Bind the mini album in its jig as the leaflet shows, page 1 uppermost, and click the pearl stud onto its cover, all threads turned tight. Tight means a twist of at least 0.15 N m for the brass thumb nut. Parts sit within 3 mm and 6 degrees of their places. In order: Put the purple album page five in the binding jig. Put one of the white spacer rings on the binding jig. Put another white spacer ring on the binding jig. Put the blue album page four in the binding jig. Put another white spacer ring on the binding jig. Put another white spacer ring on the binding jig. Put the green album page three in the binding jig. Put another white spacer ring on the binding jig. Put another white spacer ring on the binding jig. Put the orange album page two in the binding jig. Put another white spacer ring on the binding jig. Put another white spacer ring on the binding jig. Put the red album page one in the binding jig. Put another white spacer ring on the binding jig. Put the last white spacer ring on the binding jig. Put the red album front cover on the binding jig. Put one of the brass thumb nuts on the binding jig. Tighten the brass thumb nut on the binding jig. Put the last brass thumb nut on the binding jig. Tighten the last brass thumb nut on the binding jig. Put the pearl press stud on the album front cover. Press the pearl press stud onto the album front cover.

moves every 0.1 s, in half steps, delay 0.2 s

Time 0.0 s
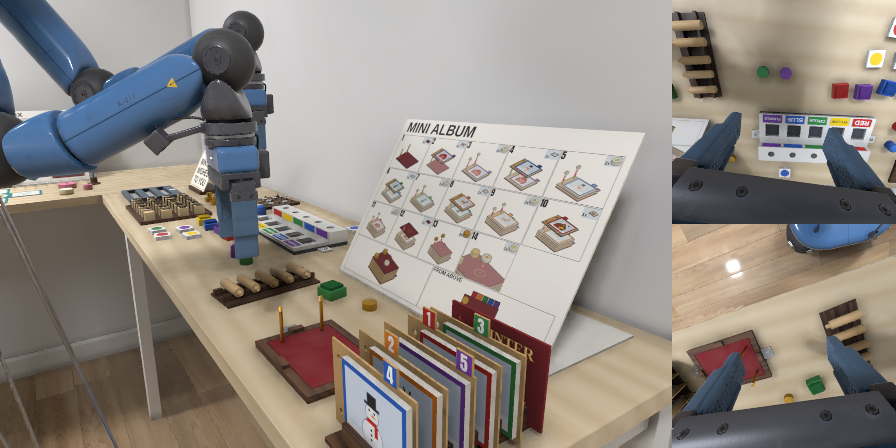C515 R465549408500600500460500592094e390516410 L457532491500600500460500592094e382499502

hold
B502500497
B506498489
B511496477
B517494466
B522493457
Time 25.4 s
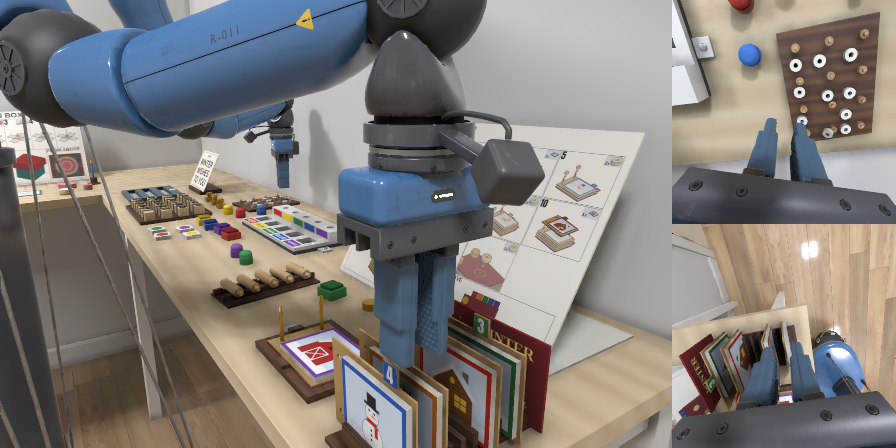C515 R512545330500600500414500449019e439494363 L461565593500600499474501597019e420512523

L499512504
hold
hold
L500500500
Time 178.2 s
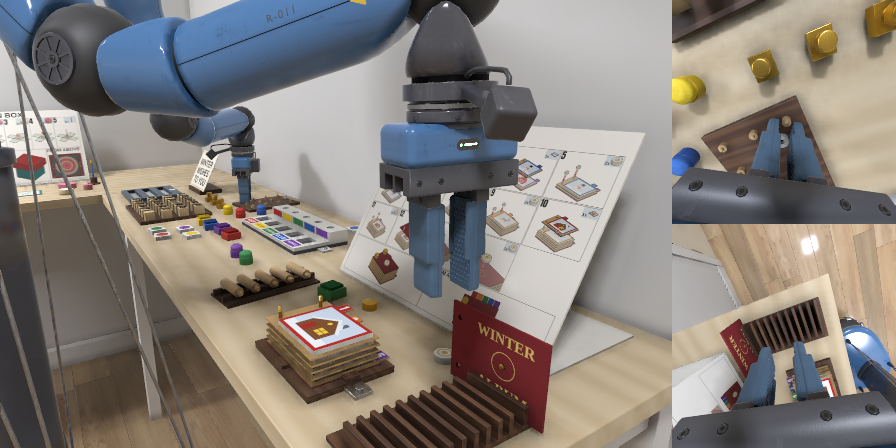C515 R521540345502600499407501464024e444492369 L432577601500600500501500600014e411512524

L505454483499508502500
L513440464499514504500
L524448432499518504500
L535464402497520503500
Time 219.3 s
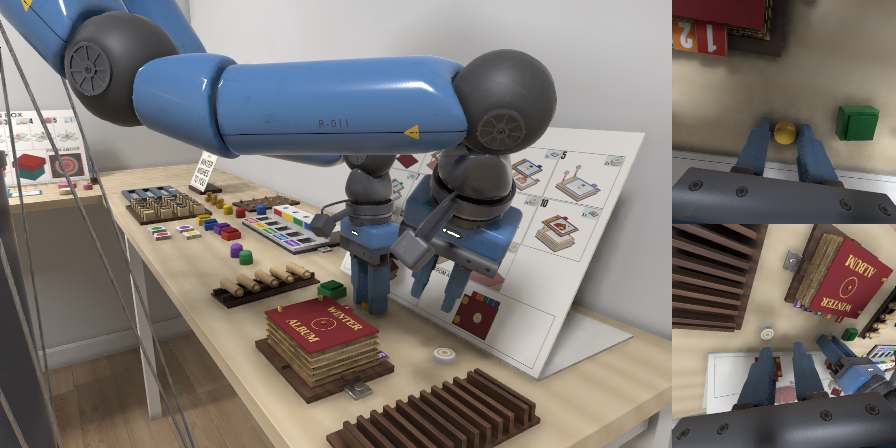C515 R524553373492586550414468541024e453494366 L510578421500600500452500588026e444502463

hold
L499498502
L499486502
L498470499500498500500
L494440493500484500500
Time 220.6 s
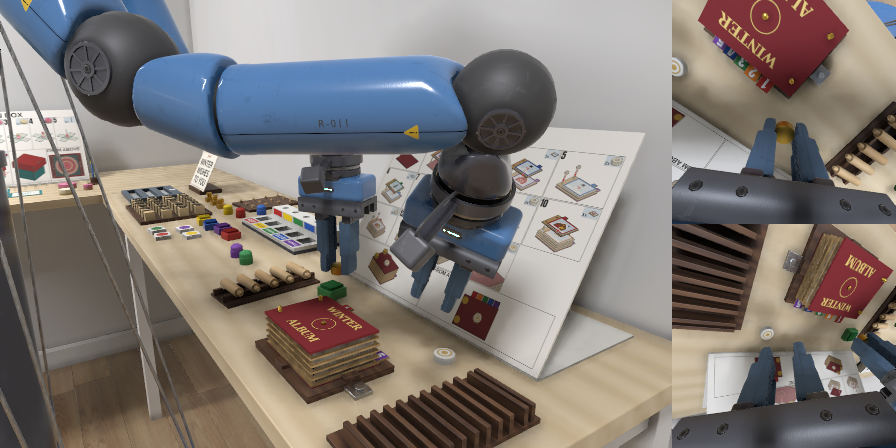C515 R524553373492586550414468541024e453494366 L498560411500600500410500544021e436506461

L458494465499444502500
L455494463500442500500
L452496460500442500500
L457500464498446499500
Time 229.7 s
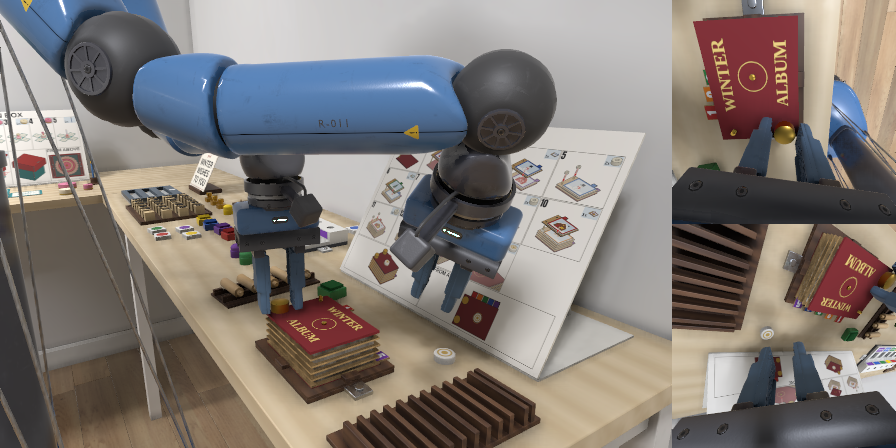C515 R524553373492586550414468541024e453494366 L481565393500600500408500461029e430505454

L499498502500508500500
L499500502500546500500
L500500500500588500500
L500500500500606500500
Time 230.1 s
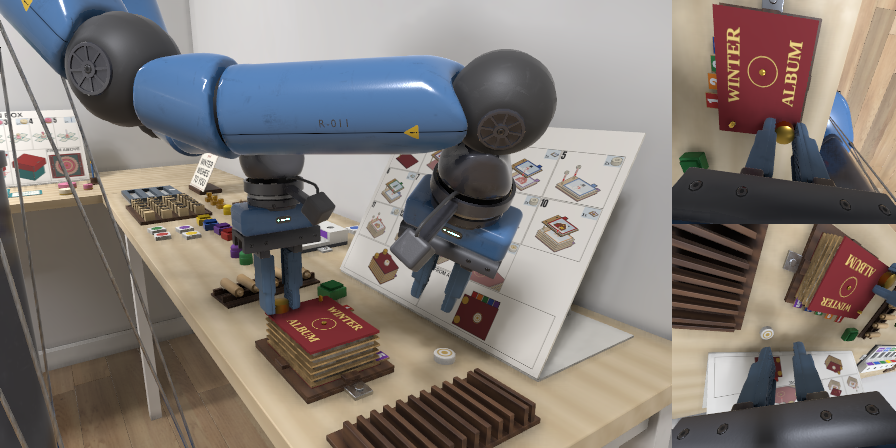C515 R524553373492586550414468541024e453494366 L480565393500600500411500454022e430506454

L500500500500610500500
L500500500500610500500
L500500500500610500500
L500500500500610500500
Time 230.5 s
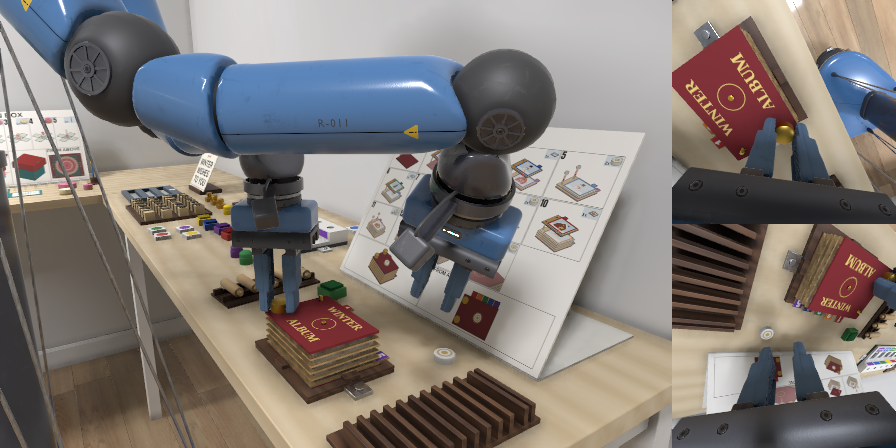C515 R524553373492586550414468541024e453494366 L480565393500600500404500527022e430505454

L500500500500610500500
L500500500500610500500
L500500500500610500500
L500500500500610500500
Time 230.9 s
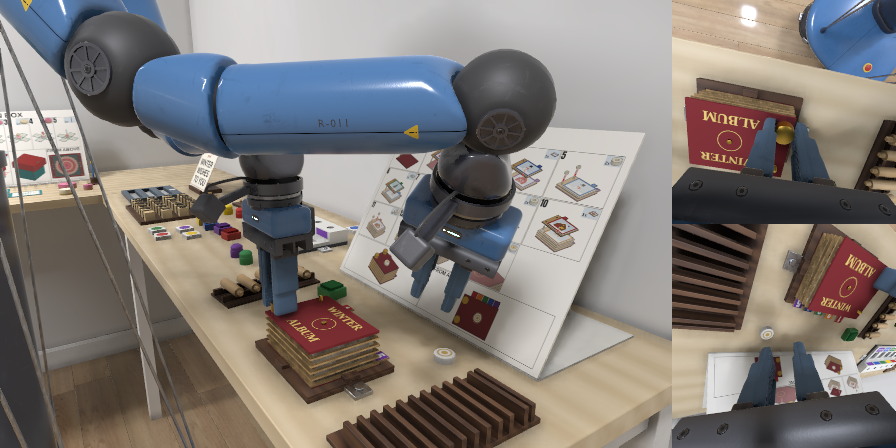C515 R524553373492586550414468541024e453494366 L480565393500600500457500590022e430505454

L500500500500610500500
L500500500500610500500
L500500500500610500500
L500500500500610500500
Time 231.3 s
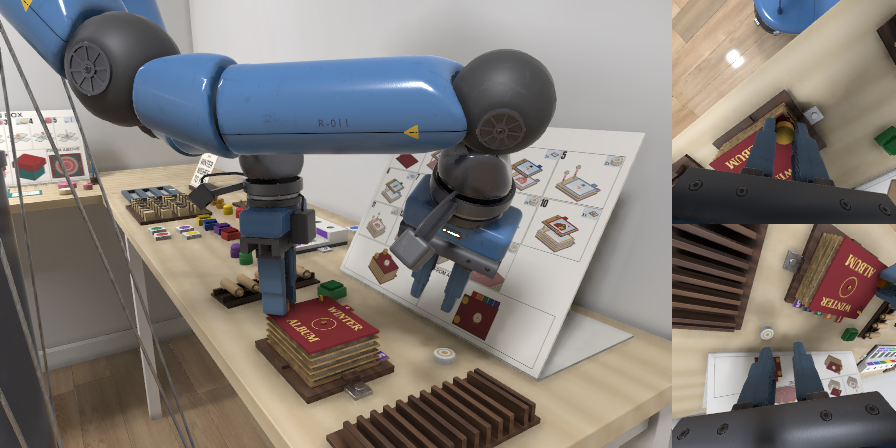C515 R524553373492586550414468541024e453494366 L480565393500600500538500592022e430506455

L500500500500610500500
L500500500500610500500
L500500500500610500500
L500500500500610500500
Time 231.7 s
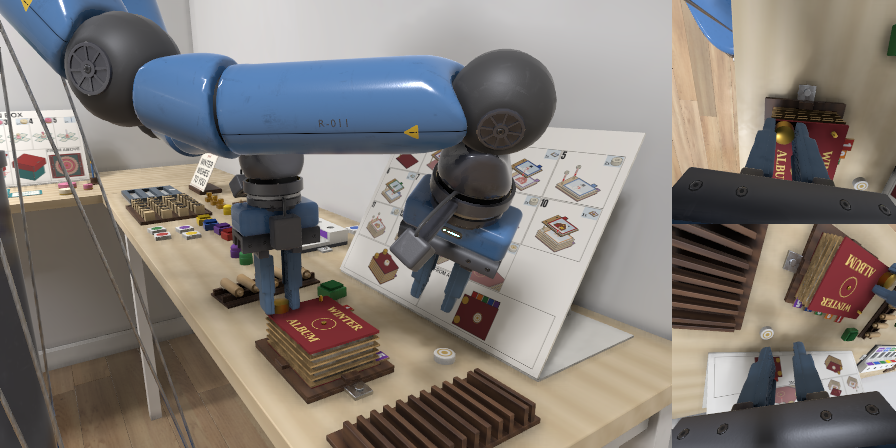C515 R524553373492586550414468541024e453494366 L480565393500600500594500533022e430506455

L500500500500608500500
L500500500500608500500
L500500500500610500500
L500500500500612500500
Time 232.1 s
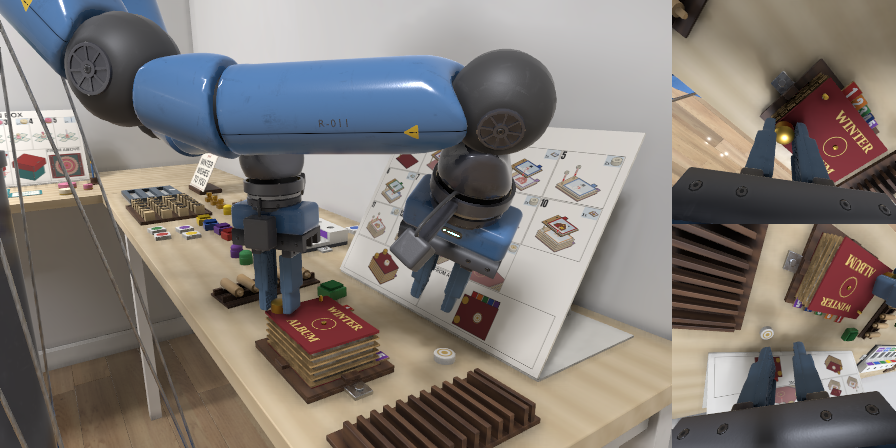C515 R524553373492586550414468541024e453494366 L480565393500600500587500452022e430506455

L500500500500610500500
L500500500500610500500
L500500500500610500500
L500500500500610500500
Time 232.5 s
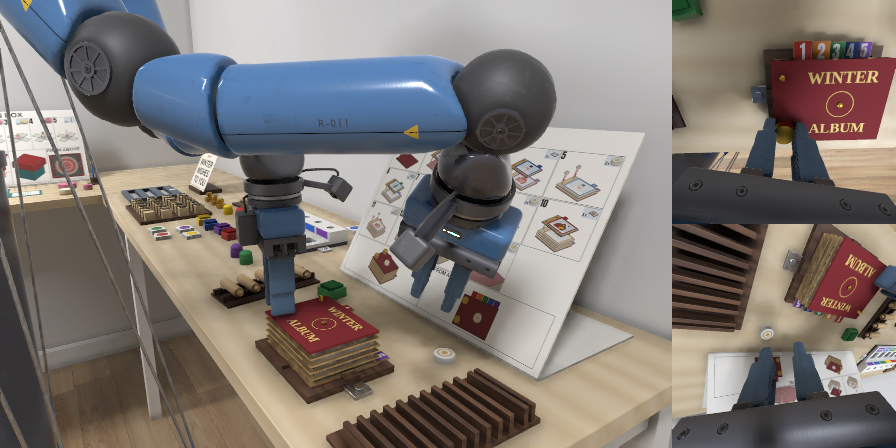C515 R524553373492586550414468541024e453494366 L480565393500600500522500402022e430506455

L500500500500602500500
L500500500500562500500
L500500500500522500500
hold
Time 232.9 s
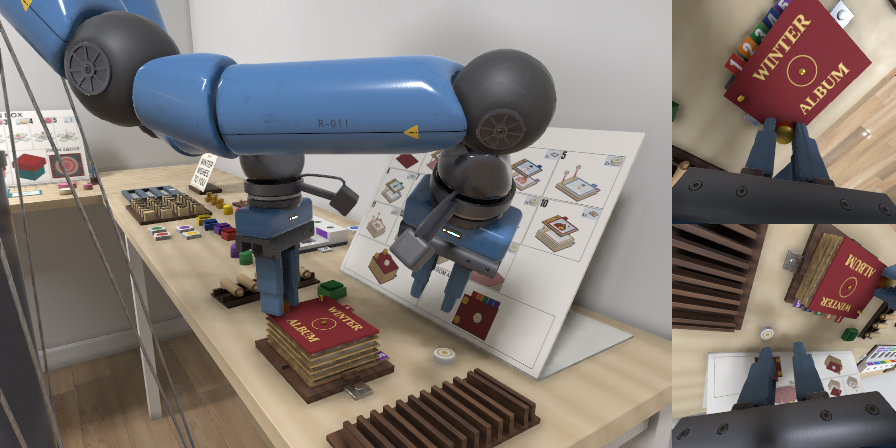C515 R524553373492586550414468541024e453494366 L480565393500600500444500417022e430505454

hold
L500500500500500500510
L500500500500500500507
hold
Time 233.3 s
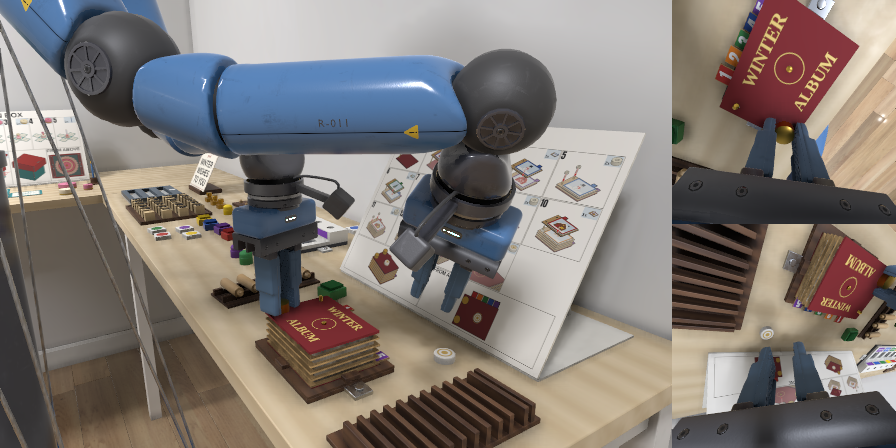C515 R524553373492586550414468541024e453494366 L480565393500600500436500423022e430505454

hold
L500500500500492500500
L498500499500452500500
L498498499500412500500
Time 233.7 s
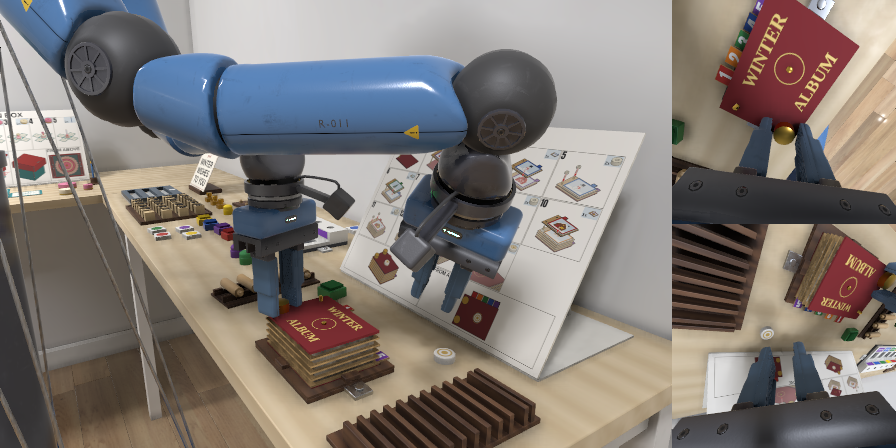C515 R524553373492586550414468541024e453494366 L481565393500600500437500423029e430505454

L499498502500394500500
L499500502500390500500
L500500500500390500500
L500500500500390500500
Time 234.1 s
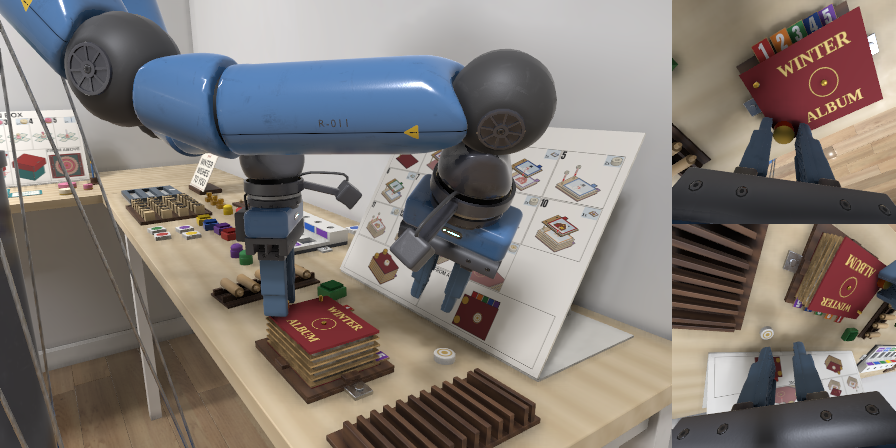C515 R524553373492586550414468541024e453494366 L480565393500600500497500400029e430506455

L500498500500390500500
L500498500500390500500
L500500500500390500500
L500500500500390500500
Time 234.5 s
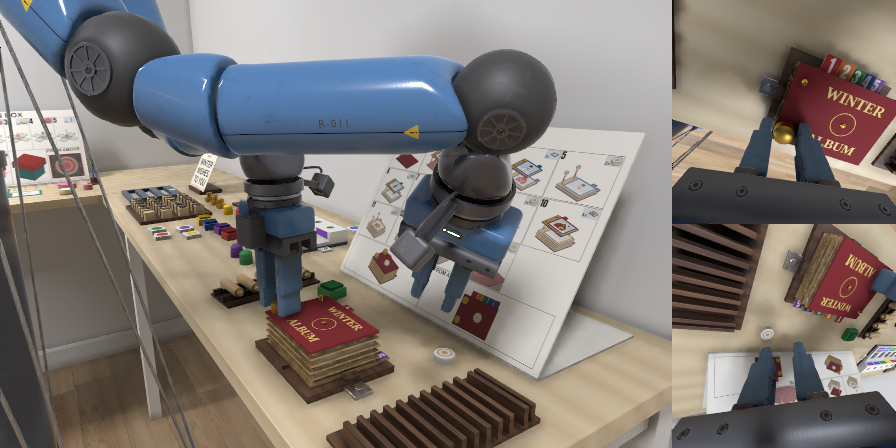C515 R524553373492586550414468541024e453494366 L480565393500600500573500432029e430506455

L498498499500390500500
L498498499500392500500
L499500502500390500500
L499500502500390500500
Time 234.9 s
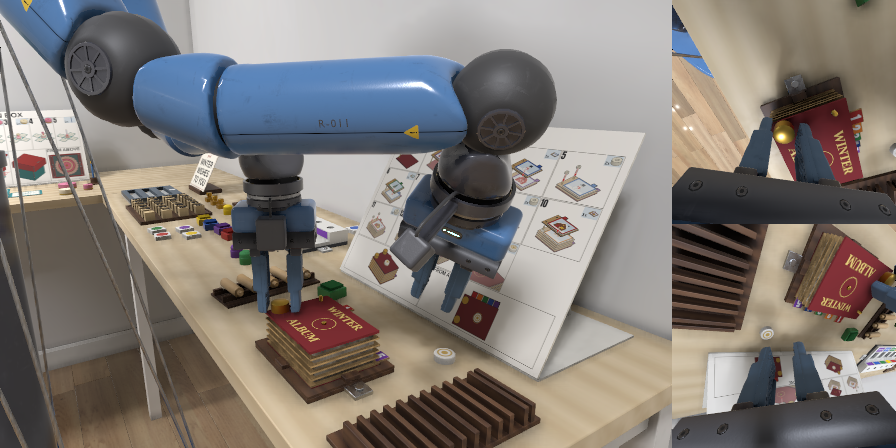C515 R524553373492586550414468541024e453494366 L480565392500600500600500509029e430506455

L500500500500390500500
L500500500500390500500
L500498500500390500500
L500498500500390500500
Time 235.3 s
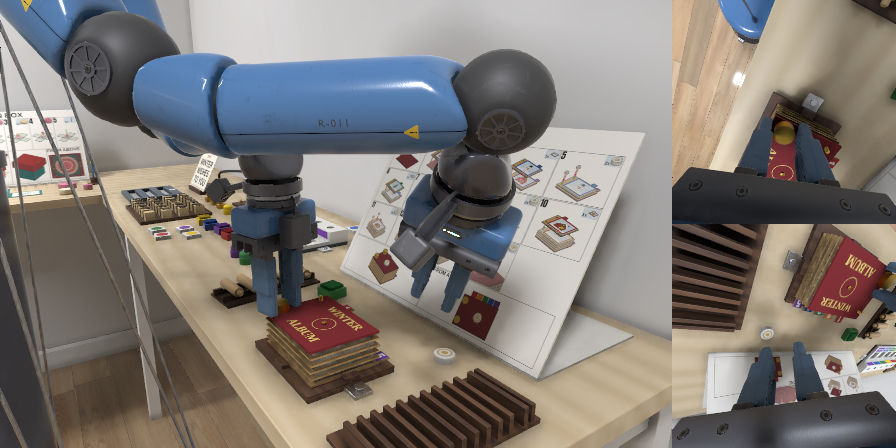C515 R524553373492586550414468541024e453494366 L480565393500600500560500580029e430506455

L500500500500390500500
L500500500500390500500
L500498500498390499500
L500498500498392499500
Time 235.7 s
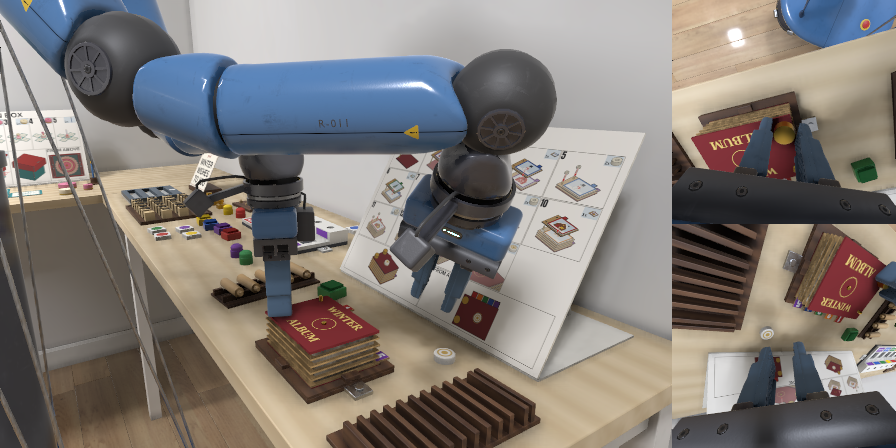C515 R524553373492586550414468541024e453494366 L480565393500600501479499598029e430505454

L499500502500390500500
L500500500500390500500
L500500500500390500500
L498500499500390500500
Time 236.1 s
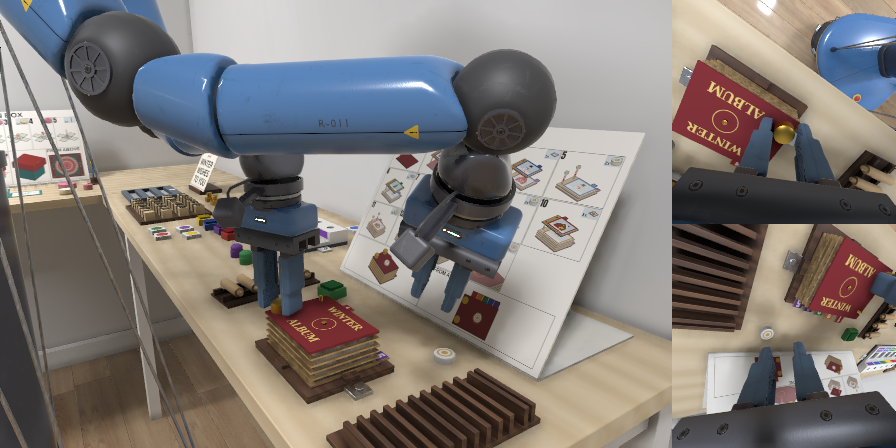C515 R524553373492586550414468541024e453494366 L480565393500600500413500550029e430505454

L498500499500392500500
L500498500500398500484
L499498502500436500500
hold
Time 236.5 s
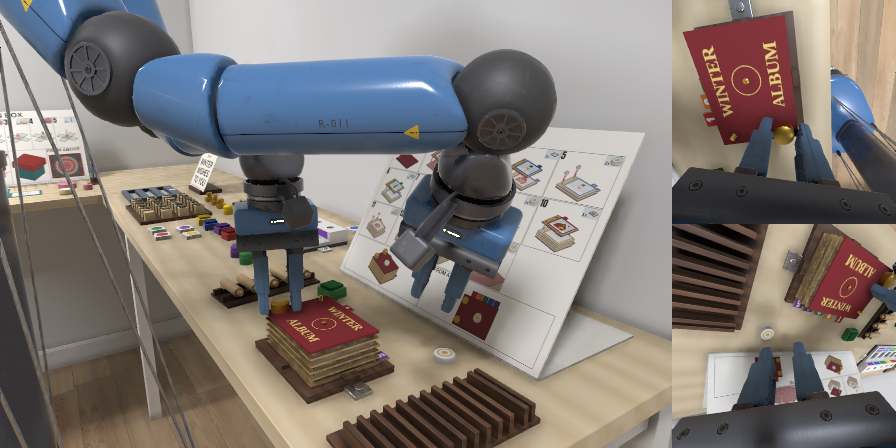C515 R524553373492586550414468541024e453494366 L480565392500600500405500470029e430505454

hold
hold
hold
L500500500500508500500
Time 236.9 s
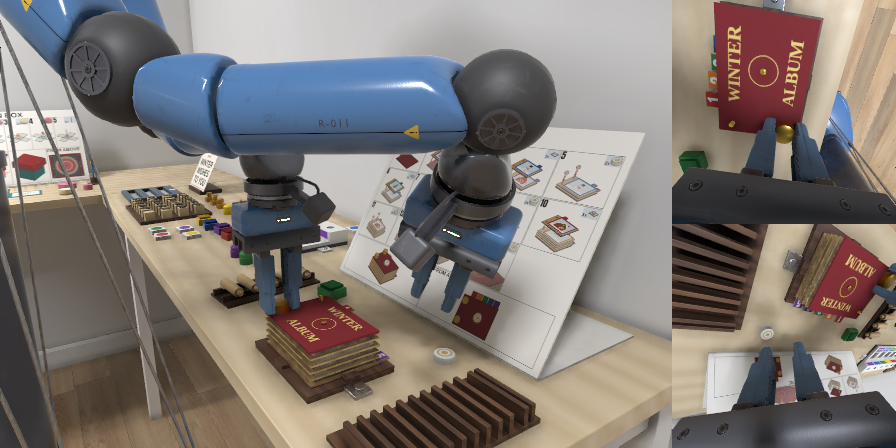C515 R524553373492586550414468541024e453494366 L480565393500600500412500453021e430505454

L500500500500546500500
L500500500500588500500
L500500500500606500500
L500500500500610500500
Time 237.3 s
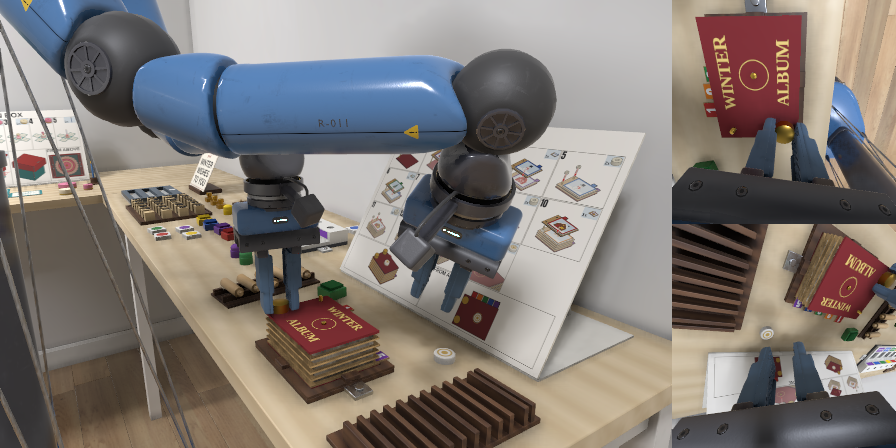C515 R524553373492586550414468541024e453494366 L480565393500600500403500476021e430505454

L500500500500610500500
L500500500500610500500
L500500500500610500500
L500500500500610500500
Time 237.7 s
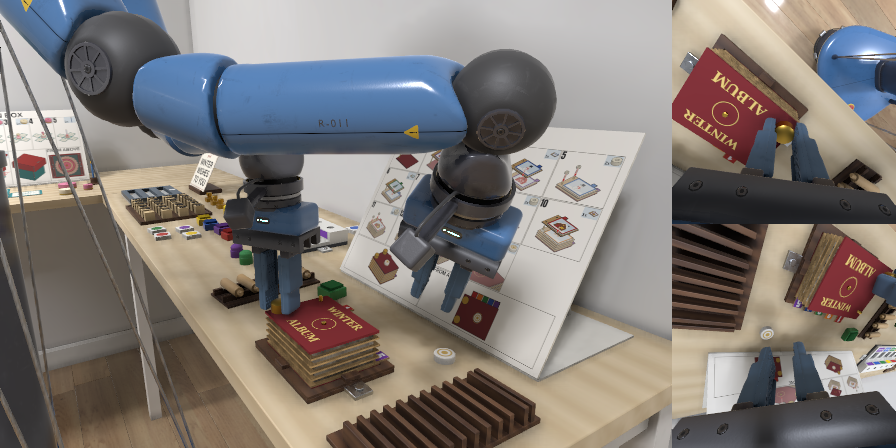C515 R524553373492586550414468541024e453494366 L480565393500600500417500556021e430505454

L500502500500610500500
L500502500500610500500
L500500500500610500500
L500500500500610500500
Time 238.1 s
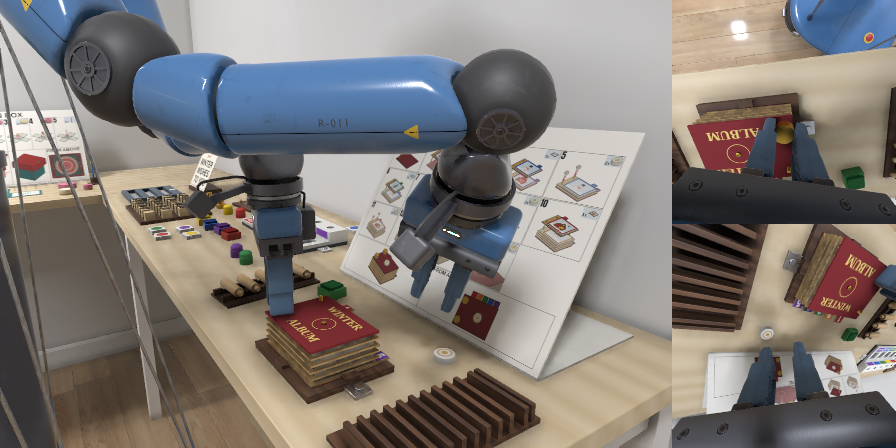C515 R524553373492586550414468541024e453494366 L480565393500600500487500599021e430506454

L500500500500610500500
L500502500500610500500
L500500500500610500500
L500500500502610501500
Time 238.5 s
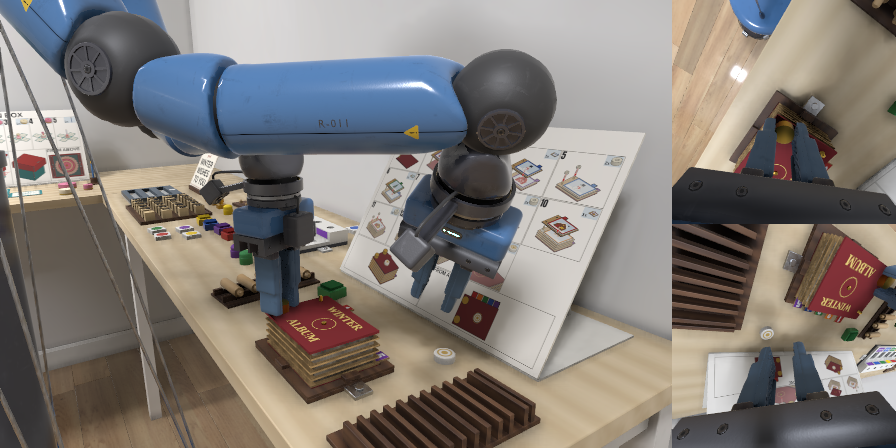C515 R524553373492586550414468541024e453494366 L480565393500600500565500576021e430506455

L500502500502610501500
L500502500500608500500
L500500500500610500500
L500500500500610500500
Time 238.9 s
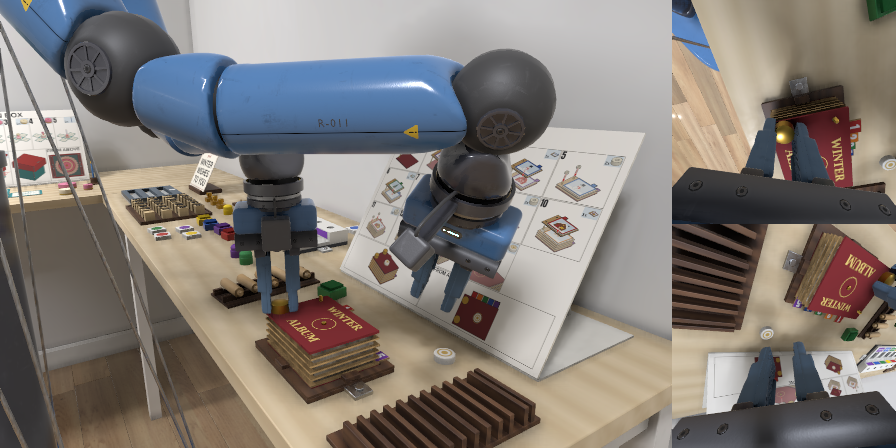C515 R524553373492586550414468541024e453494366 L480565393500600500600500502021e430505454

L500500500500610500500
L500500500500610500500
L500500500500610500500
L500500500500610500500
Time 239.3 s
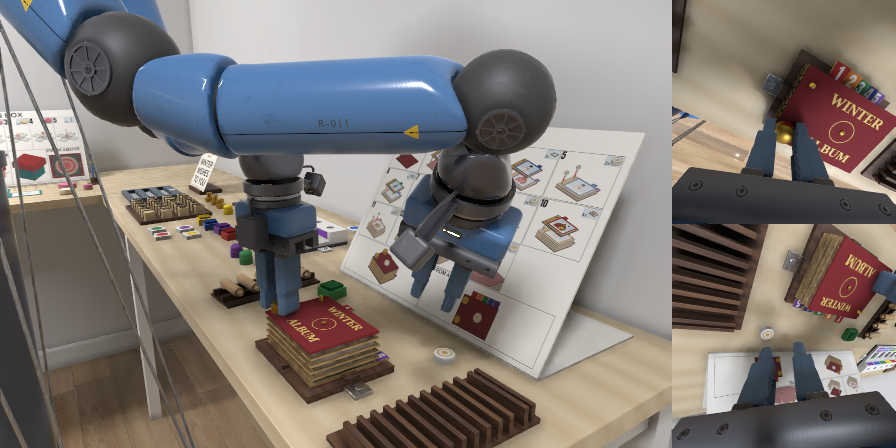C515 R524553373492586550414468541024e453494366 L480565393500600500568500427021e430506454

L500500500500610500500
L500500500500610500500
L500500500500610500500
L500500500500602500500
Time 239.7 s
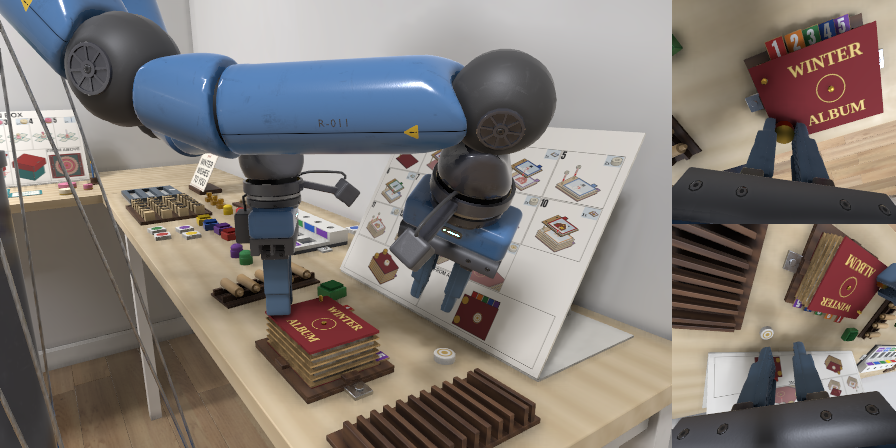C515 R524553373492586550414468541024e453494366 L480565393500600500491500400021e430506455

L500500500500562500500
L500500500500522500500
hold
hold
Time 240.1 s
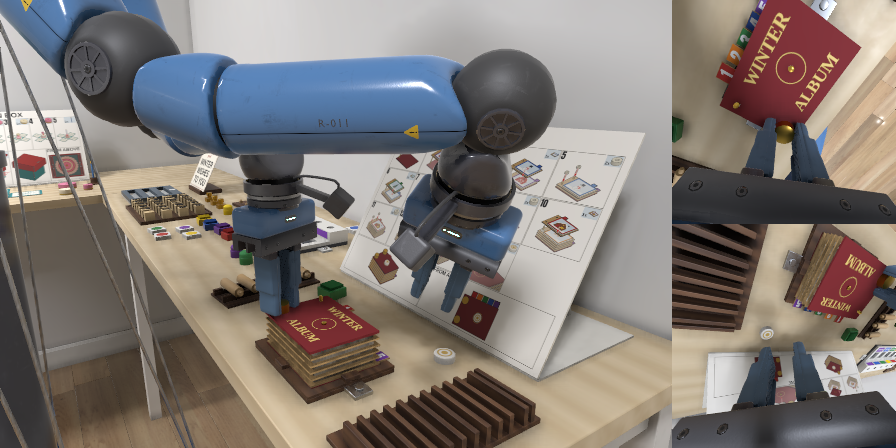C515 R524553373492586550414468541024e453494366 L480565393500600500437500423021e430506455

L500500500500500500510
L500500500500500500508
hold
hold
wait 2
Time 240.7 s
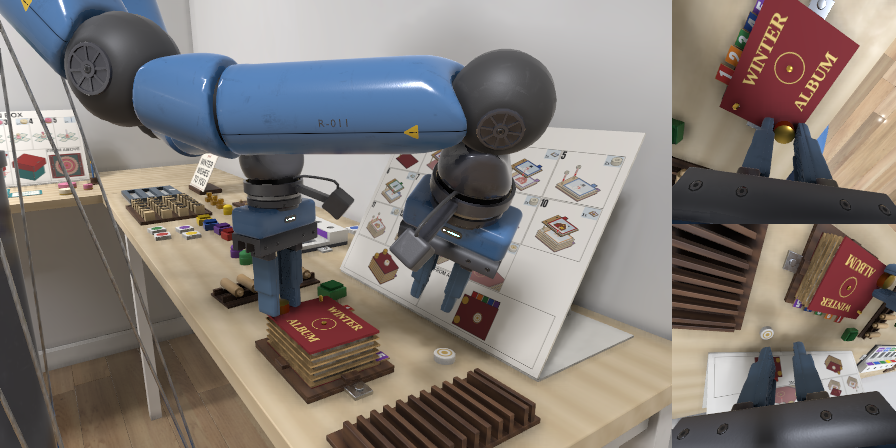C515 R524553373492586550414468541024e453494366 L480565393500600500436500423031e430506455

L500500500500492500500
L500500500500452500500
L500500500500412500500
L498500499500394500500
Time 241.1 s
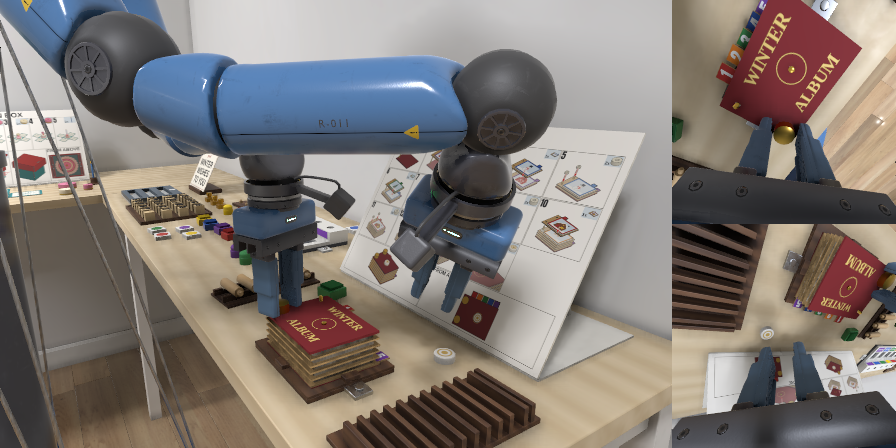C515 R524553373492586550414468541024e453494366 L480565393500600500442500419029e430506455

L498498499500390500500
L500498500500390500500
L500500500500390500500
L500500500500390500500
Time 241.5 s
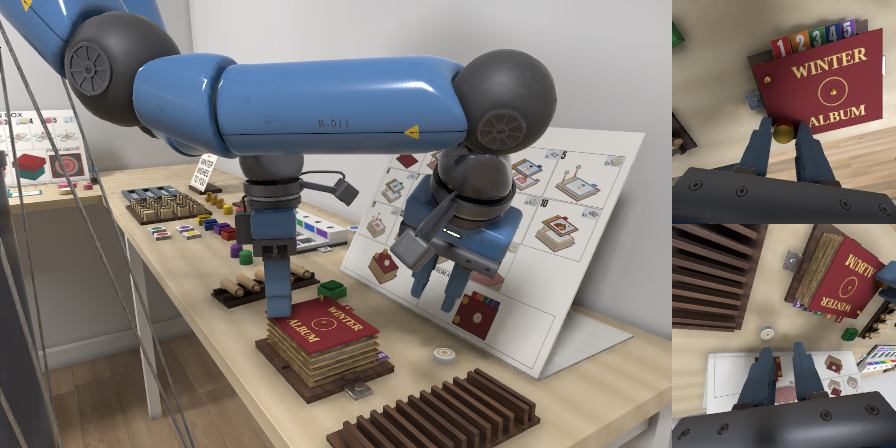C515 R524553373492586550414468541024e453494366 L480565393500600500518500402029e430506455

L499500502500390500500
L499498502500390500500
L500498500500390500500
L500500500500392500500
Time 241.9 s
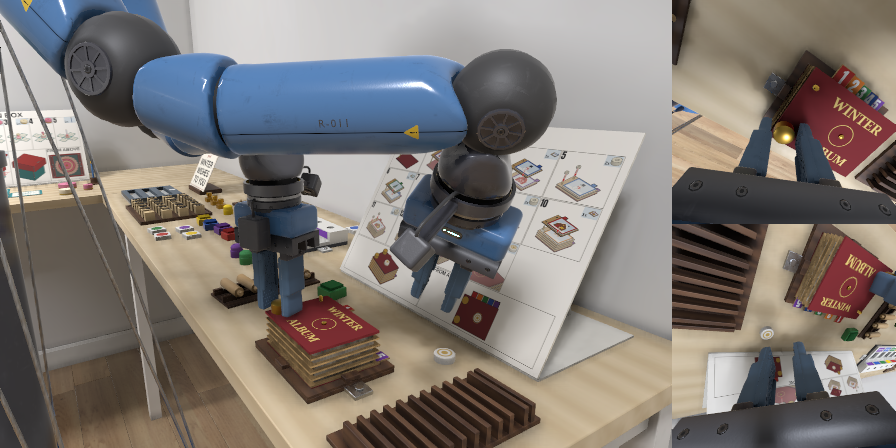C515 R524553373492586550414468541024e453494366 L480565393500600500586500449029e430506455

L500500500500392500500
L500500500500390500500
L500498500500390500500
L498498499500390500500
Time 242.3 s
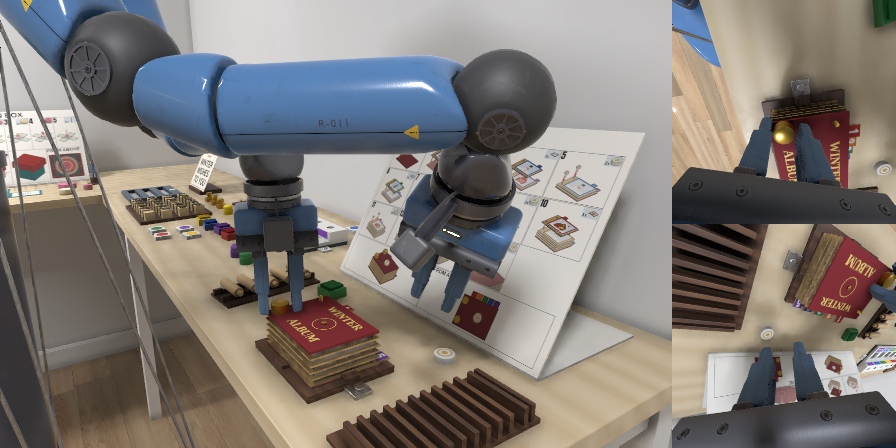C515 R524553373492586550414468541024e453494366 L480565393500600500596500529029e430506454

L498500499500390500500
L499500502500390500500
L499500502500390500500
L500500500500390500500
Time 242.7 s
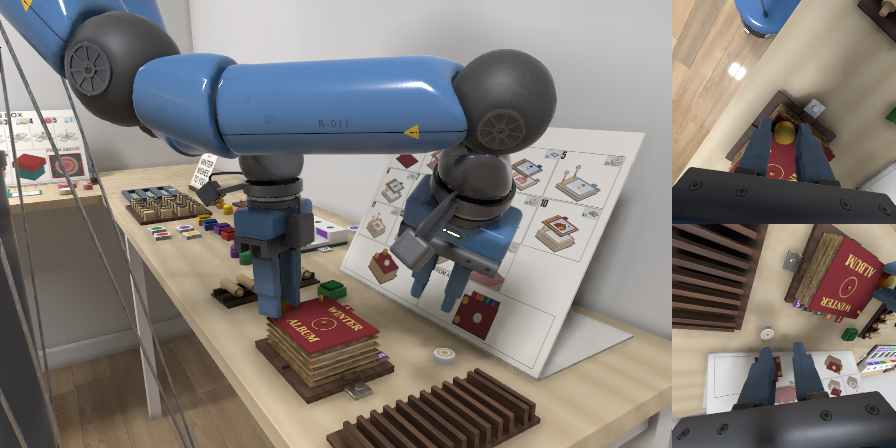C515 R524553373492586550414468541024e453494366 L480565393500600500542500591029e430505454

L500498500498390499500
L500498500498390499500
L500500500500390500500
L500500500500390500500
